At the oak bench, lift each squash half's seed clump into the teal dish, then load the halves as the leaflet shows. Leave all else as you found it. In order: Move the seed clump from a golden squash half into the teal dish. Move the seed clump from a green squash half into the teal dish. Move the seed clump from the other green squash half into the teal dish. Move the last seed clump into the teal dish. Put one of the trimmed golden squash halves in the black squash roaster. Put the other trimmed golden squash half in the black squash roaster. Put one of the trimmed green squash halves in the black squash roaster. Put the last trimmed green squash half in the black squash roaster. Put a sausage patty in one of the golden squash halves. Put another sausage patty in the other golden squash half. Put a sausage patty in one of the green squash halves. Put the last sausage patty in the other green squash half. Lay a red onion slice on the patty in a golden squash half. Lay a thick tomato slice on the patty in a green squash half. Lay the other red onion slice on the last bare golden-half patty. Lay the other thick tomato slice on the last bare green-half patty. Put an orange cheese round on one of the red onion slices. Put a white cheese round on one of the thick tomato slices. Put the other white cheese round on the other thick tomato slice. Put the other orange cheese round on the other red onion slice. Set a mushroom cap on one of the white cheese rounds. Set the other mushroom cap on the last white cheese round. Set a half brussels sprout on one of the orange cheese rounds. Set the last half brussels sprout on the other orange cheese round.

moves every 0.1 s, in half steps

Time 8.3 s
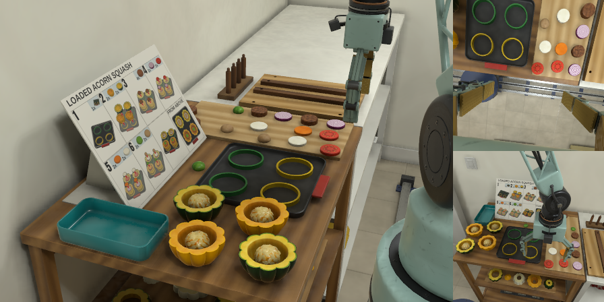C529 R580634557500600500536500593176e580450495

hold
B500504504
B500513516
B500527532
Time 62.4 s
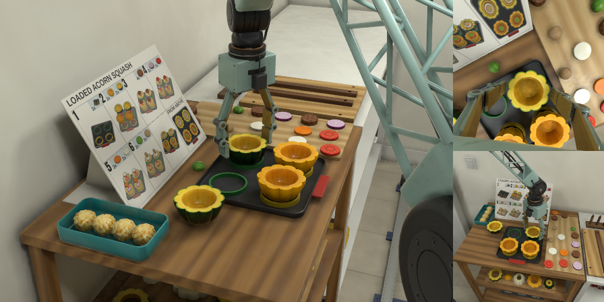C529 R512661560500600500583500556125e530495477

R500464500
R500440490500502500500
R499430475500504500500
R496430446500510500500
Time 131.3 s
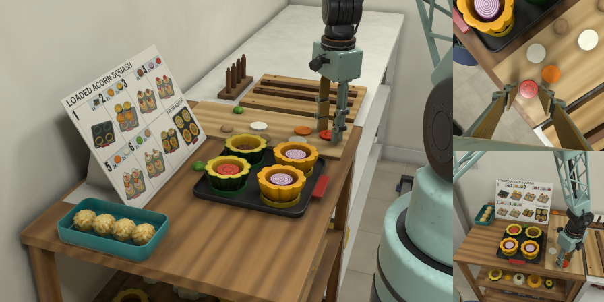C529 R572666592500600500459500591055e577477537

hold
hold
hold
hold
hold
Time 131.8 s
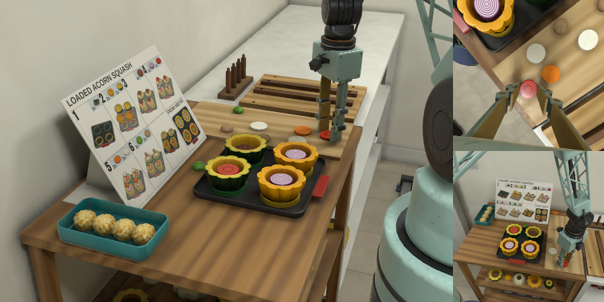C529 R572666592500600500459500591050e577477537

R498488500
R493476496
R478462489
R460458479
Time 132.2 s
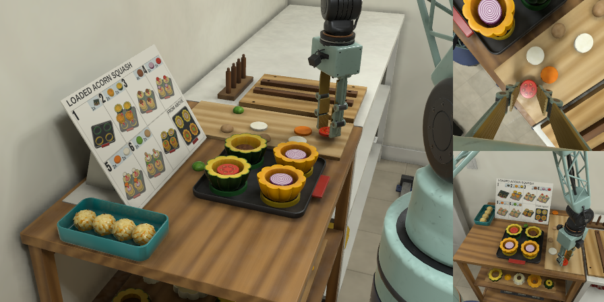C529 R571662591500600500459500591050e576474535

R438456468
R421460458
R412468454
R410474451
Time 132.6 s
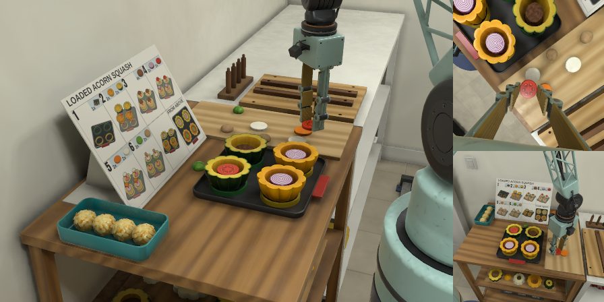C529 R556654583501600501459500591050e566466526

R410478453
R410480451
R409484451
R409486451
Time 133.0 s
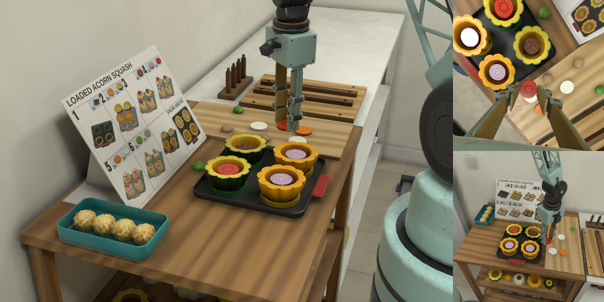C529 R537649574501600501459500591050e553461519

R409490451
R410494453
R417504457
R430516464
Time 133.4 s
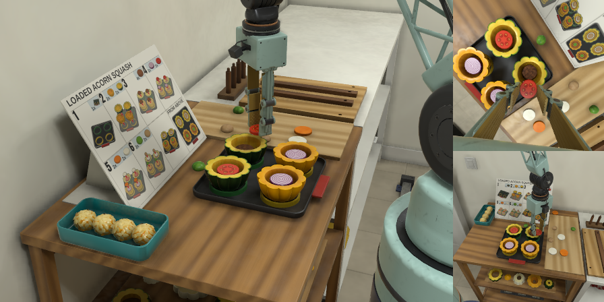C529 R519648564501600501459500591050e541460512

R452526475
R474530486
R491526494
R498518498
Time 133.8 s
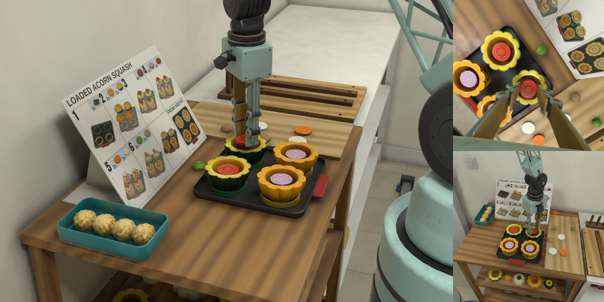C529 R512654560501600500459500591050e535463513

R500508500
hold
hold
hold
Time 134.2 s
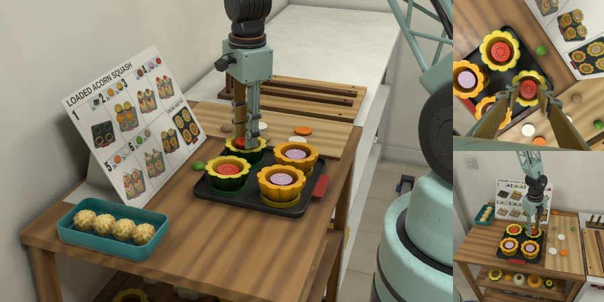C529 R512655560500600500459500591050e535464514

R500500500500500500515
hold
hold
hold
hold
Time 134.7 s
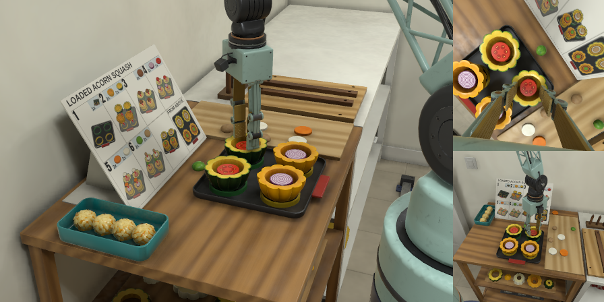C529 R512655560500600500459500591065e535464514

hold
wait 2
R499490512
R500480527500500502500
R497476551499502506500
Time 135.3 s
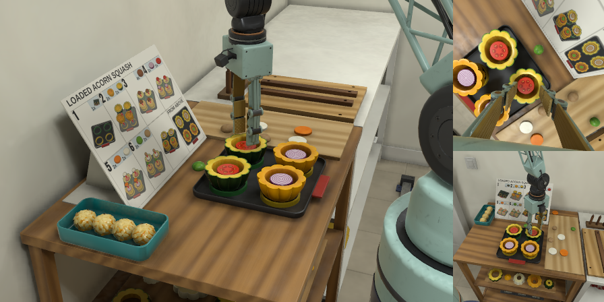C529 R512652563499600500459500591065e536463514

R492480572498506510500
R484488591497510514500
R477494601496514518495
R470500606496514520500
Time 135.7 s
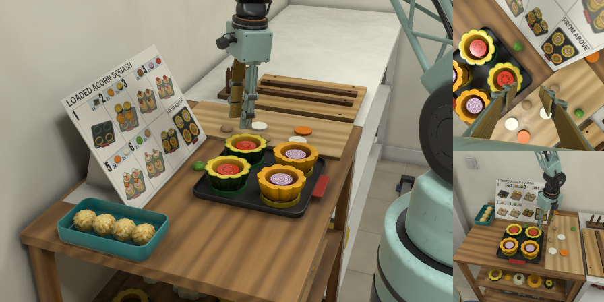C529 R508650582490599497466500594064e541468521

R464504607495514521500
R455508603497516524500
R449510599499518524500
R440512593499516524500
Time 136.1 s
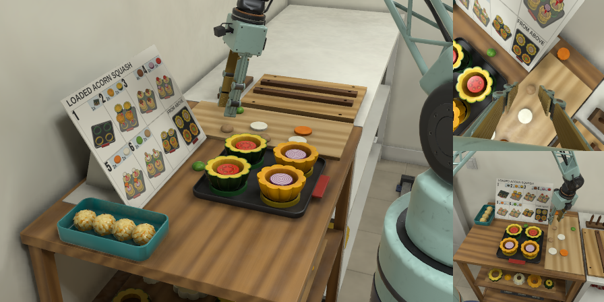C529 R499651603476597494476500597060e545479532

R431512587499516524500
R422516581499516522500
R414518571500514520500
R406522555500512518500
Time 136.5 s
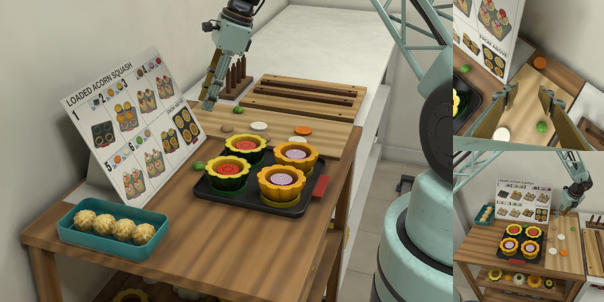C529 R483654619464593493485502599060e542493542

R401526541503510515500
R403526523504506511500
R408526508
R429524496
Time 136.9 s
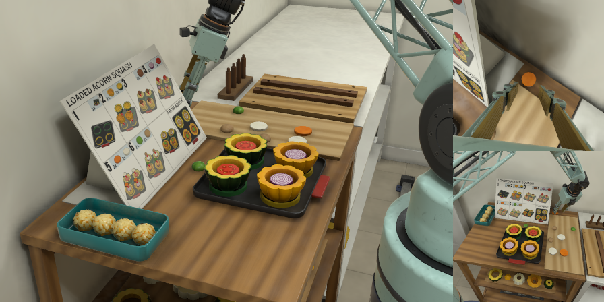C529 R464659623460591494488502599060e533505545

R446520492
R467514491
R479510493
R489504495
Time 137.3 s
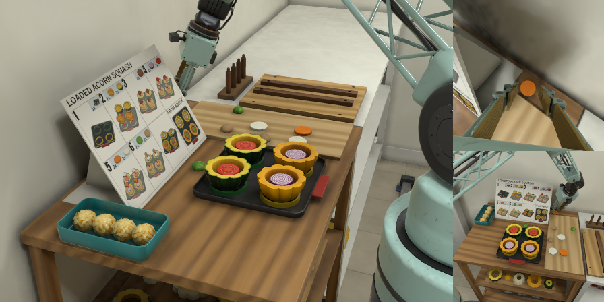C529 R458662621459591495488500599060e529507544

hold
hold
hold
R496510499
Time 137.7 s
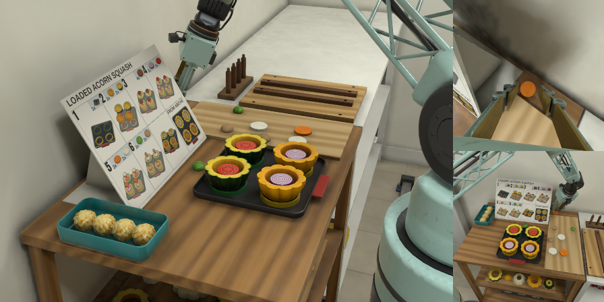C529 R458662621459591495489500599060e528507544

R492518498
R490526498
R490524498
R492520498
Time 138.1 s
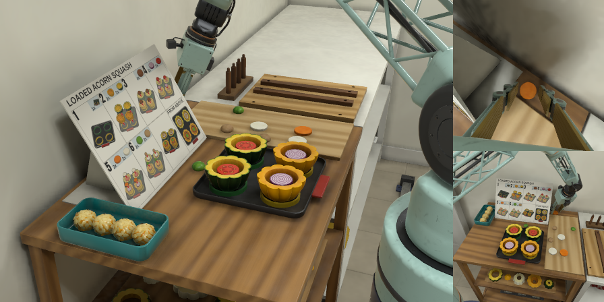C529 R456667621459591495489500599060e527510545

R492514500
R496508501
R498506500
hold
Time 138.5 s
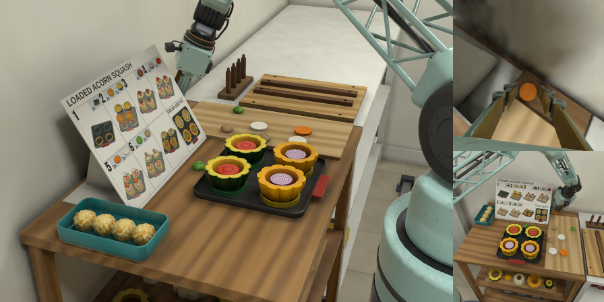C529 R455669621459591495489500599060e526512545

hold
hold
R500500502500500500486
hold
R500500500
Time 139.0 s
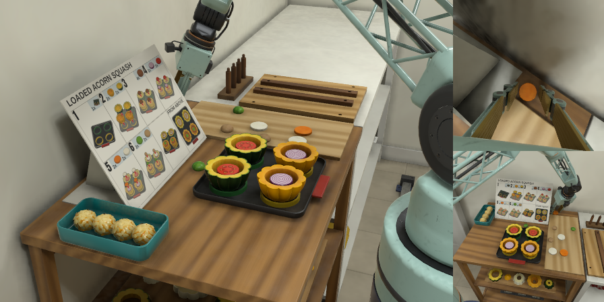C529 R455669621459591495489500599056e526512545

hold
hold
hold
hold
hold
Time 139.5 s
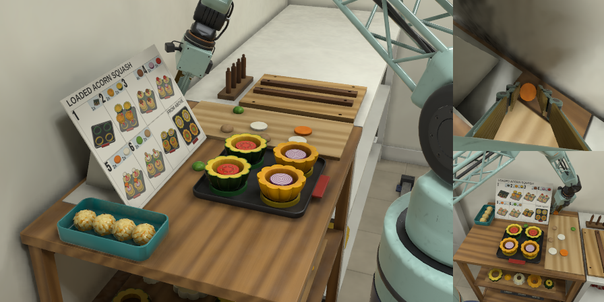C529 R455669621459591495489500599048e526512545

R502490500
R508478502
R518464504
R530458505
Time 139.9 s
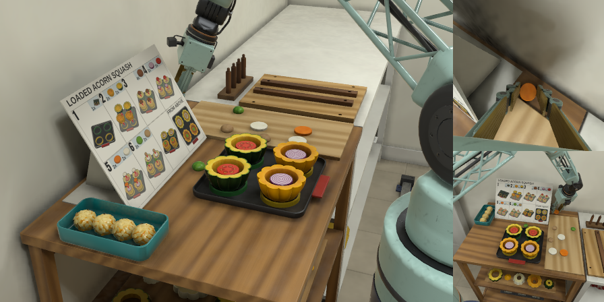C529 R457664621459591496489500599048e527509544

R551456503
R570456497
R587462485
R599468471
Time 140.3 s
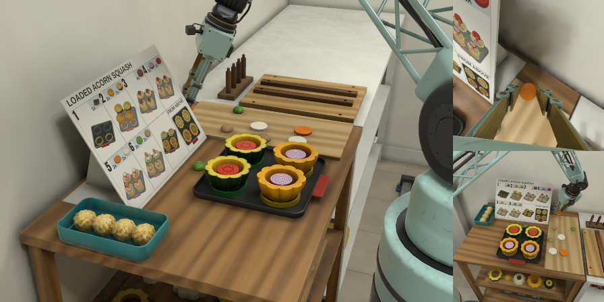C529 R472655620458591496489499599048e536499543

R604472458
R604478449
R599480442
R594484435
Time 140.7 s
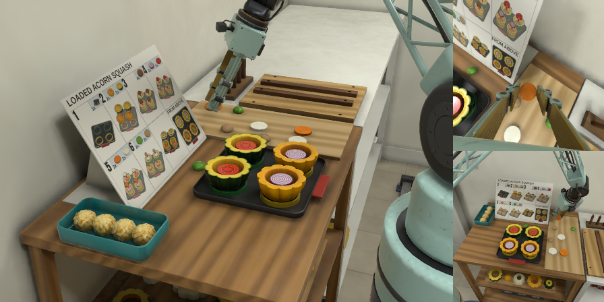C529 R493651609457590497489498599048e549486539

R592484428
R587486423
R585488423
R582488418
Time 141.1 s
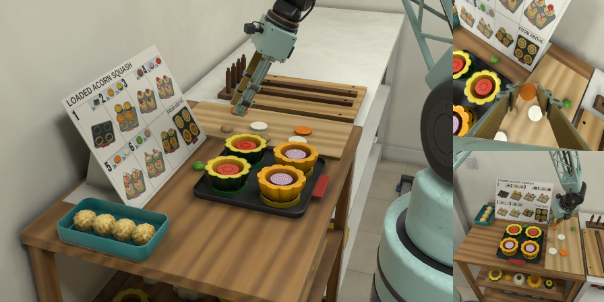C529 R511648594458590497490498599048e560474533

R578490415
R575490410
R571494409
R570494407
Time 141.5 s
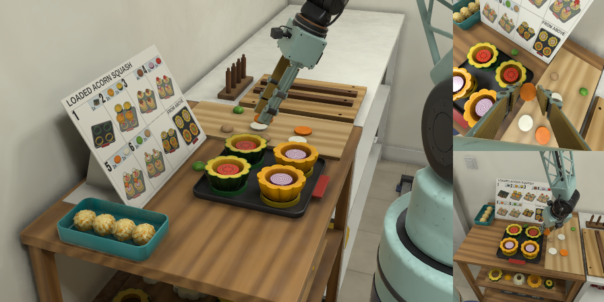C529 R527646576458591497490498599048e569465526

R567496404
R563500403
R553508407
R545514416
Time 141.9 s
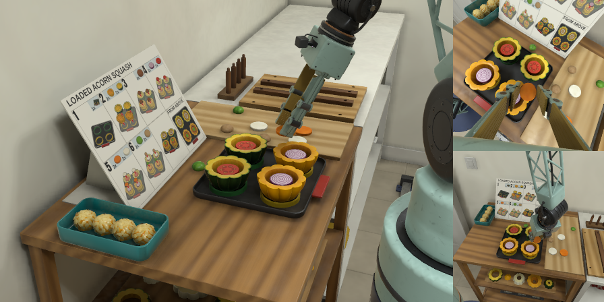C529 R539646557458591497490498599048e577458520

R533524434
R523530454
R512532476
R503526488
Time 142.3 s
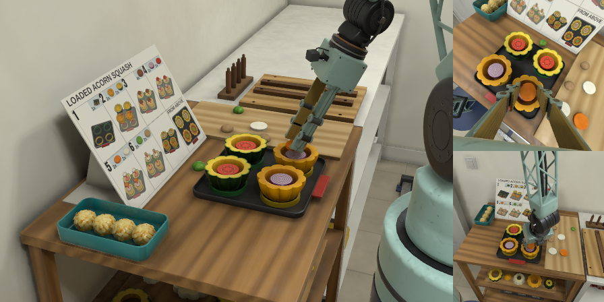C529 R544651549458591496489499599048e581460522

R499518496
R498514500
hold
hold
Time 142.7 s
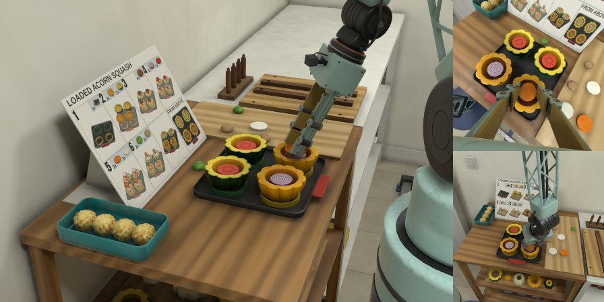C529 R543654548459591495489500599048e580462524

hold
R500500500500500500517
R500500500
hold
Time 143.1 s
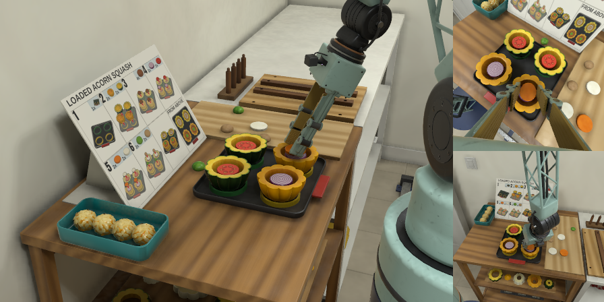C529 R543654548459591495489500599053e580462524

hold
hold
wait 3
R502484502
R502468509500500498500
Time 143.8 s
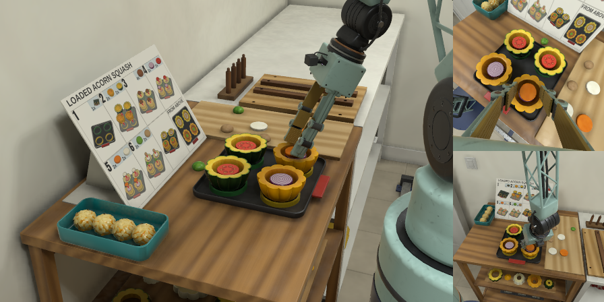C529 R543653549459591495489500599066e580461524

R505466532502492490500
R507480559504484482500
R510496576507480477500
R514504577508478473500
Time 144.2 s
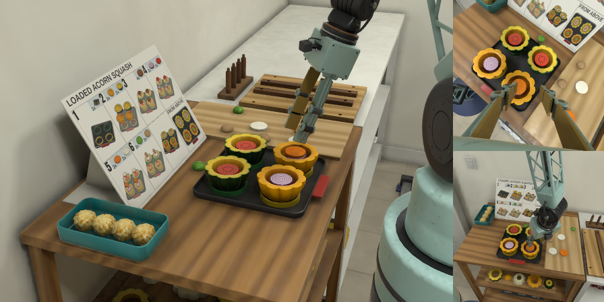C529 R545648558468595494480499598066e576458520

R512510574510476472500
R510514574510476472500
R511520572510478472500
R509528572512478472500
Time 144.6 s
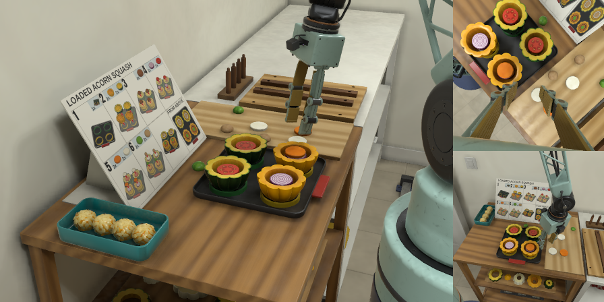C529 R548650573487599495463500593066e568462523

R507538561512482476500
R507542543508488481500
R505540526507494489500
R502528511
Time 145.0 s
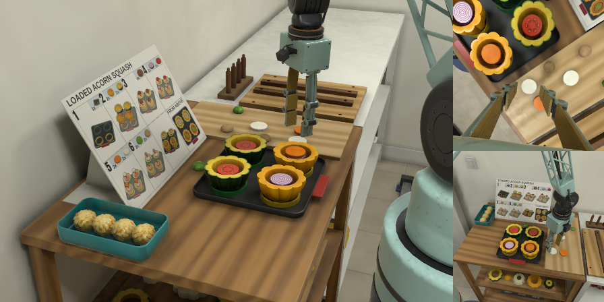C529 R549658583499600498454501589066e562470529

R502516500
R500506498
hold
hold
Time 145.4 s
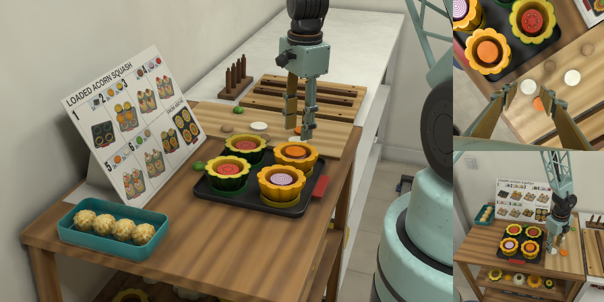C529 R549660583500600500454500589066e561471530

R500514500
R500528500
R500532500
R500522500
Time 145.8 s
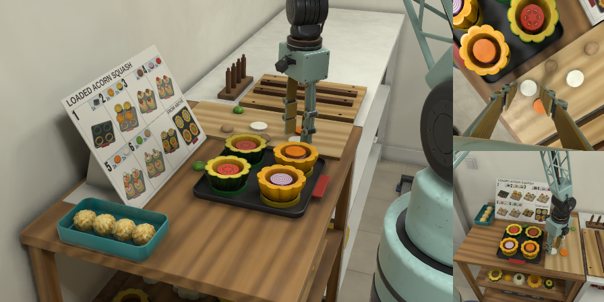C529 R549664583500600500454500589066e560474532

R500512500
R500508500
hold
hold
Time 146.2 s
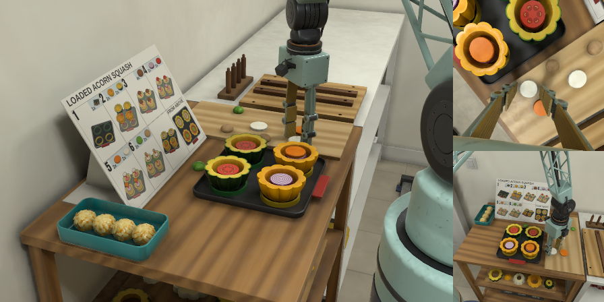C529 R549666583500600500454500589066e560475533

R500500500500500500481
hold
R500502500
hold
hold
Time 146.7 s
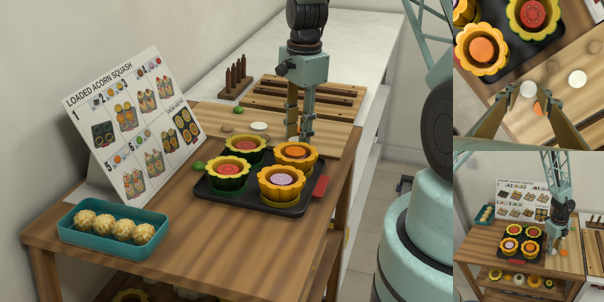C529 R549666583500600500454500589050e560475533

hold
hold
R500502500500500500497
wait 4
R500488500
R498470498
